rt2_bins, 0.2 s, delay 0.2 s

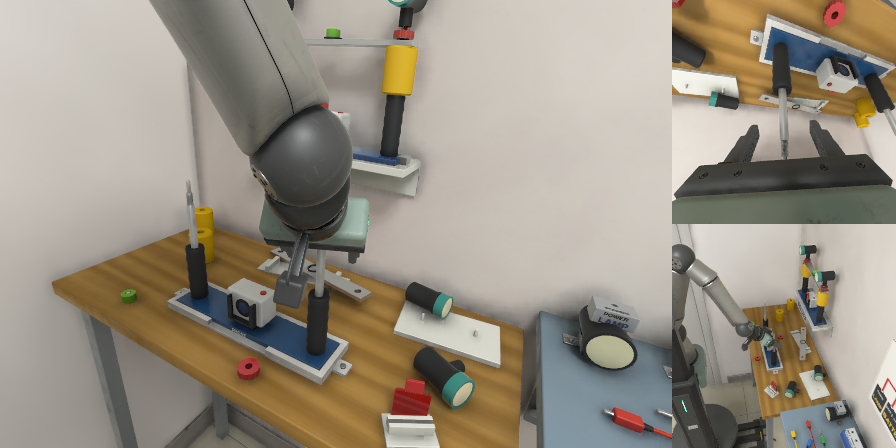R -20 -458 181, 25 -65 -72, 93 38 -2, 72. Base. Camera -216 -95 394, 41 -83 -38, -88 -46 7

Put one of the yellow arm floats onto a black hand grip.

0 159 115 138 125 129 128 88 128 128 128
